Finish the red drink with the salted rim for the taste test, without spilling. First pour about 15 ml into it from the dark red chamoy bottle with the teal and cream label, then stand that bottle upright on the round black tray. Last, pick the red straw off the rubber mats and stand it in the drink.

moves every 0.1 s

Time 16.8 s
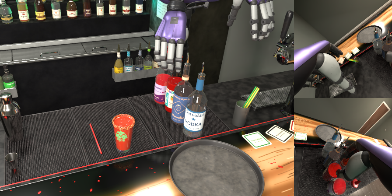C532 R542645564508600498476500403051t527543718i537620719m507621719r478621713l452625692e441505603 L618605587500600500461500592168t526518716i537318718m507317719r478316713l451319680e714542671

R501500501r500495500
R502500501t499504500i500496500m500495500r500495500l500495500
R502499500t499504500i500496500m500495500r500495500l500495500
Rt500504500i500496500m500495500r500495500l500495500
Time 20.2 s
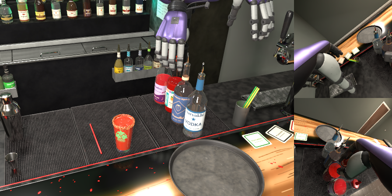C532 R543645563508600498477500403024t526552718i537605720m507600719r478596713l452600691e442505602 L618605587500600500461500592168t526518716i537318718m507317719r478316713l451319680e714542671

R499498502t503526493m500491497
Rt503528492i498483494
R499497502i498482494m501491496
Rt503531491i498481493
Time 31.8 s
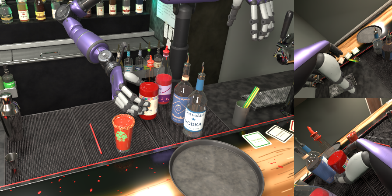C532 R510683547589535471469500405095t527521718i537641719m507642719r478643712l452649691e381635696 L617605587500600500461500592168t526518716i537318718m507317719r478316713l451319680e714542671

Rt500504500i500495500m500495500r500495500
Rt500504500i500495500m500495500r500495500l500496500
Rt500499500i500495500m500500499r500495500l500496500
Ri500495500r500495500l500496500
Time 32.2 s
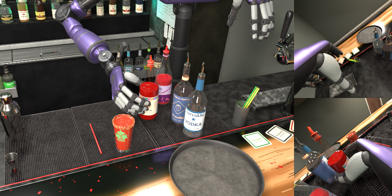C532 R510683547589535471469500405087t527523718i537635719m507638719r478636712l452642691e381635696 L617605587500600500461500592168t526518716i537318718m507317719r478316713l451319680e714542671

Rt500508500i500498500m500497500r500499500l500493500
Rt501521498i500493499m500494500r500499500
Rt501531496i500487498m500492499r500497500
Rt501531495i500485498m500491498
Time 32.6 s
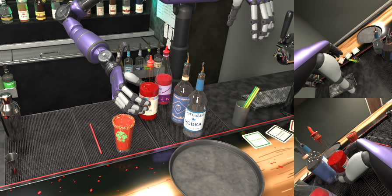C532 R510683547589535471469500405083t527526718i537634719m507637719r478636713l452635691e381635696 L618605587500600500461500592168t526518716i537318718m507317719r478316713l451319680e714542671

Rt501531495i499483498m500489498r500496499l500497500
Ri499483497m500489498r500495499
hold
Rt502528495
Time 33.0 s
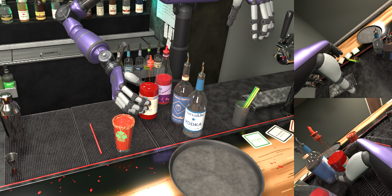C532 R510683547589535471469500405076t526530717i536630719m507634719r478633712l452632691e381635696 L618605587500600500461500592168t526518716i537318718m507317719r478316713l451319680e714542671

hold
R499497502
R499493501501500499500
R499488500503501498500
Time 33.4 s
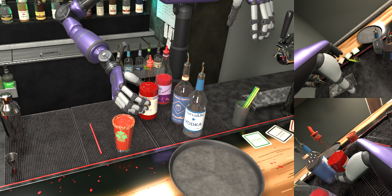C532 R510683546589535471469500405078t526529718i536631719m506634719r478633712l452632691e380634695 L618605587500600500461500592168t526518716i537318718m507317719r478316713l451319680e714542671

R499483499504501498500e489478466
R500480498506501498500
R500478496509503497500
R500479495512504496500e488461450
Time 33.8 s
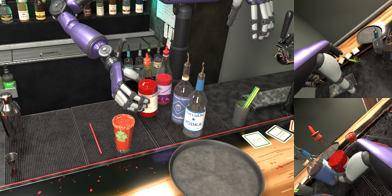C532 R510678545589535471466509406080t525527717i536631719m506635719r478635713l452632691e375624687 L617605587500600500461500592168t526518716i537318718m507317719r478316713l451319680e714542671

R500481494515504496500e490460449
R500483494516504495500e494462449
R500484495516504495500e496464452
R500487497515504496500t505532495i500484498r501496500e498462452
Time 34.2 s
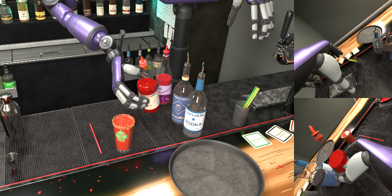C532 R510672541589535472459536416082t525527717i536633719m506637719r478635713l452632691e370609674 L617605587500600500461500592168t526518716i537318718m507317719r478316713l451319680e714542671

R499488498515504496500e500461453
R498489498515504496500e502464457
R497490498516504496500t503532495i500482497e505468459
R495491498516505497500e506472463
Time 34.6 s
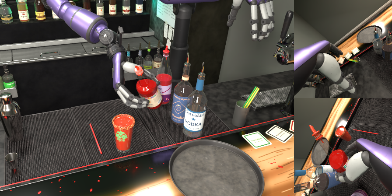C532 R510670539590535473457556429082t525527718i536634719m506638720r478637713l452632691e370593661 L617605587500600500461500592168t526518716i537318718m507317719r478316713l451319680e714542671

R495491498515505497500e508473464
R496492499515505496500e510493473
R497492498515505496500e511519484
R498494500515504497500e513538489
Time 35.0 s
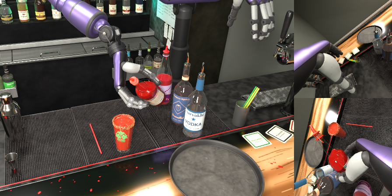C532 R511669537590536474456576452083t525528718i536634719m506638720r478637713l452632691e371581651 L618606587500600500461500592168t526518716i537318718m507317719r478316713l451319680e714542671

R499495500513504497500e514545491
R500497501511503496500e514545492
R500498500508503496500
R500499501506502497500
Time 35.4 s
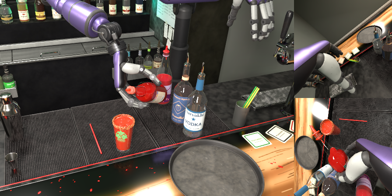C532 R512669536590537476457585471083t526528718i536635719m506638720r478637713l452632691e373588650 L618605587500600500461500592168t526518716i537318718m507317719r478316713l451319680e714542671

R499499502504501498500
hold
hold
hold
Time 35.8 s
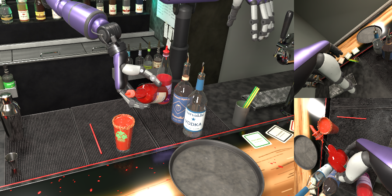C532 R513670536590536477459587474083t526528718i536635719m506638720r478637713l452632691e374590649 L617605587500600500461500592168t526518716i537318718m507317719r478316713l451319680e714542671

hold
hold
hold
R495496502
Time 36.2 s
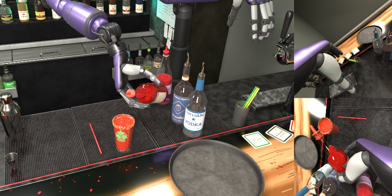C532 R513670536590536477458587474083t526528718i536635719m506638720r478637713l452632691e374590649 L617605587500600500461500592168t526518716i537318718m507317719r478316713l451319680e714542671

R494495502
hold
R495496503t501531495r500495499
hold
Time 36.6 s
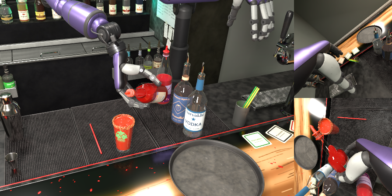C532 R512669536590536477458587474083t526528718i536635719m506638720r478637713l452632691e374589649 L617605587500600500461500592168t526518716i537318718m507317719r478316713l451319680e714542671

hold
R502496501504501498500
R507496501508501495500
R508494504512500493500
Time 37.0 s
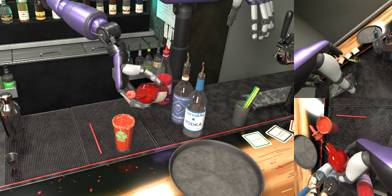C532 R514669536591535478461590480083t525528718i536635719m506639720r478638713l452632691e375593649 L617605587500600500461500592168t526518716i537318718m507317719r478316713l451319680e714542671

R504491507513500492500
R501488507513500491500
R499488505513500491500
R497487502513500491500
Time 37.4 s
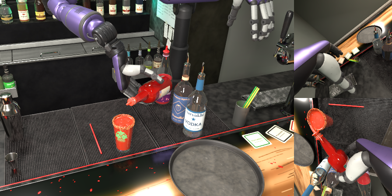C532 R516667538594529484470595497083t526528718i536635719m506639720r478638713l452632691e378599647 L618605587500600500461500592168t526518716i537318718m507317719r478316713l451319680e714542671

R496485498512500491500
R495482496512500491500
R494478495513500491500
R494473495512500491500
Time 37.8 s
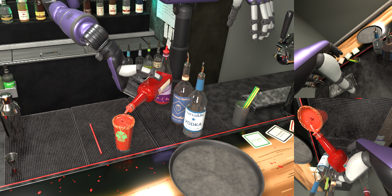C532 R515659536598519489484596521082t528529718i536636720m506639720r478637713l452632691e382605643 L617606587500600500461500592168t526518716i537318718m507317719r478316713l451319680e714542671

R495471495511500492500t498529495i500479497
R496475496508500494500
R497482497505500496500
R498490500502500497500
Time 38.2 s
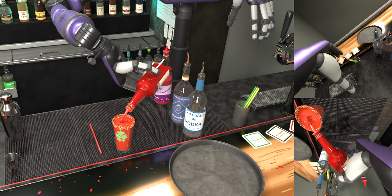C532 R513650534599512492491593536082t528529718i537636720m506639720r478637713l452632691e387608639 L618605587500600500461500592168t526518716i537318718m507317719r478316713l451319680e714542671

Rt496529495
hold
hold
hold
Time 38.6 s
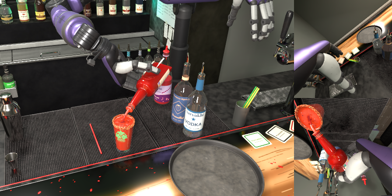C532 R513649533599510492493593536082t528529718i537636720m506639720r478637713l452632691e387608639 L617605587500600500461500592168t526518716i537318718m507317719r478316713l451319680e714542671

R498498503499500501500
R499502504497500502500t495529495r501496499
R500507506494500503500
R502514509491500506500
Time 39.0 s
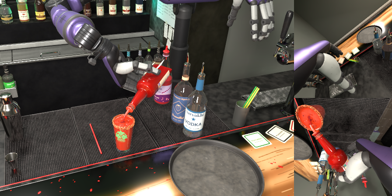C532 R514651534599512492491594532082t527529718i537636720m507639720r479638713l452632691e386608640 L617606587500600500461500592168t526518716i537318718m507317719r478316713l451319680e714542671

R502520511488501508500
R502521511486501509500
R501519510486501509500
R500513509487500509500t502530495i499480497r500496500
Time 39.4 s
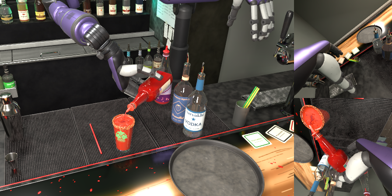C532 R516662537597521488481597512083t526529718i537636720m507639720r479638713l452632691e381603645 L617605587500600500461500592168t526518716i537318718m507317719r478316713l451319680e714542671

R498510508488500510500
R497506504487501510500
R495505502487501509500
R493503499488501509500
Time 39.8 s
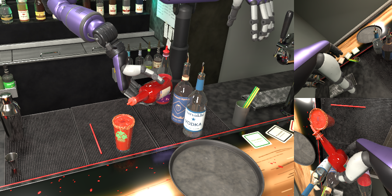C532 R516667538594529482469595491082t527529718i536636720m506639720r478638713l452632691e377596648 L618605587500600500461500592168t526518716i537318718m507317719r478316713l451319680e714542671

R491503496488501509500
R491501494489500508500
R492500495492500506500
R494497498496501503500
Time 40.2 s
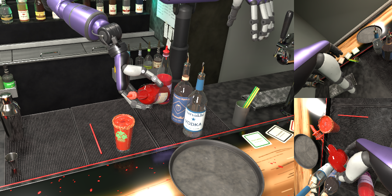C532 R514670535591535477459588474083t526529718i536636720m506639720r478638713l452632691e376593648 L617605587500600500461500592168t526518716i537318718m507317719r478316713l451319680e714542671

hold
hold
hold
R496495501498499501500
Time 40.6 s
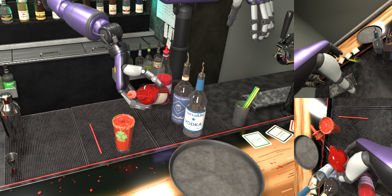C532 R514670534590536476458587474083t526529718i536636720m506640720r478638713l452632691e376593648 L617605587500600500461500592168t526518716i537318718m507317719r478316713l451319680e714542671

R497493500494498502500
R497489497491497503500
R498485494489496504500
R499483488486495505500
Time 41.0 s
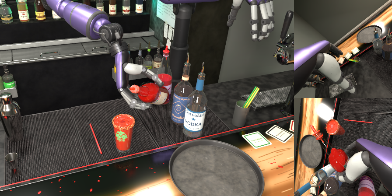C532 R515667532590536477457581460083t526529718i536636720m506640720r478639713l452632691e375592649 L617605587500600500461500592168t526518716i537318718m507317719r478316713l451319680e714542671

R500482483485495505500
R502482478485495504500
R504481475484495504500
R506482472484495504500e523542484
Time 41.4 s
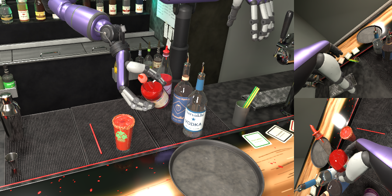C532 R517662524590537477457568441083t525529718i536636720m506640720r478639713l452632691e377598648 L617605587500600500461500592168t526518716i537318718m507317719r478316713l451319680e714542671

R509483469484495504500e527544481
R512484464484495504500e532546477
R514485461484496504500e536546474
R516487458484497504500e541545471
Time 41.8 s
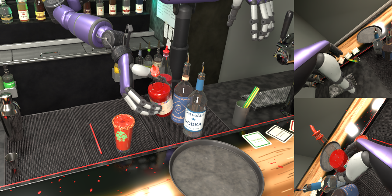C532 R523656506590537479463546420083t525529718i536636720m506639720r478639713l452632691e385609642 L617605587500600500461500592168t526518716i537318718m507317719r478316713l451319680e714542671

R519489457485498504500e545543468
R521491456486498504500e548539466
R522493457487499504500e550535465
R523496458488500503500e552532466
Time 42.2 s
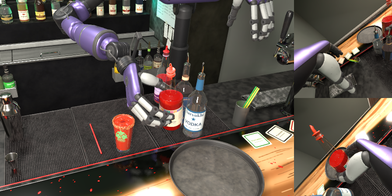C532 R533655487591537480469526409083t524529718i536635719m506639720r478639713l452632691e399619631 L618605587500600500461500592168t526518716i537318718m507317719r478316713l451319680e714542671

R524499459489500503500e555528465
R526502460490501503500e557524464
R527503460491502503500e558520464
R528507462492502503500e560516464
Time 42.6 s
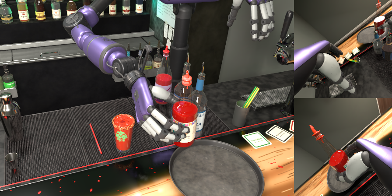C532 R545658468591536480474512404083t524528718i536635719m506639720r478638713l452632691e415623618 L617606587500600500461500592168t526518716i537318718m507317719r478316713l451319680e714542671

R528510464493501503500e561511464
R528512470494502503500e559507466
R526512476496502503500e555501468
R521508483498503501500e548499473
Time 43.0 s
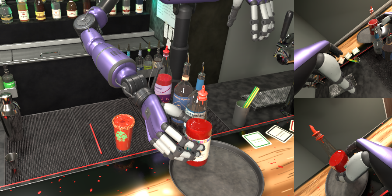C532 R557666454591535480477503403083t524528718i536635719m506639720r478638713l452632691e431619606 L618606587500600500461500592168t526518716i537318718m507317719r478316713l451319680e714542671

R516504488498502502500e542495476
R510502491e537488475
R504502492e532476474
R498503493500503502500e529475475
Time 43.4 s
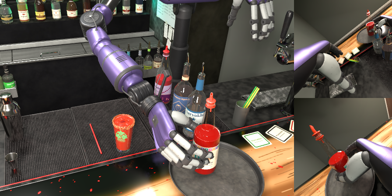C532 R563671450591535479478500403083t524528718i536634719m506638720r478638713l452632691e438612599 L617605587500600500461500592168t526518716i537318718m507317719r478316713l451319680e714542671

R497503496e528481479
R499501500e527490484
R501501504e525495487
R501504506e524497489
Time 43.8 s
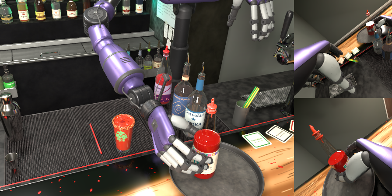C532 R562673447591535478477500403083t526527718i536635719m506638720r478637713l452632691e441607595 L618605587500600500461500592168t526518716i537318718m507317719r478316713l451319680e714542671

R500505507500501502500e523498489
R499505507t500532494m501488498r500497500e521498490
Re520499491
Re520498490
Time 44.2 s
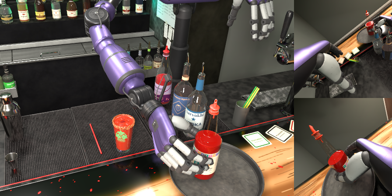C532 R562673446590537478476499403083t528527718i537634719m507637719r479636713l452632691e442608595 L618606587500600500461500592168t526518716i537318718m507317719r478316713l451319680e714542671

Rt498532494r500497500e520495489
Re520494489
Re520495489
Re520495490
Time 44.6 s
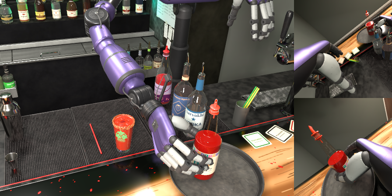C532 R562673446590537478476499403083t527526718i537634719m507637719r478636713l452632691e442608595 L618605587500600500461500592168t526518716i537318718m507317719r478316713l451319680e714542671

Re520494489
R502498509
Rt498532494
hold
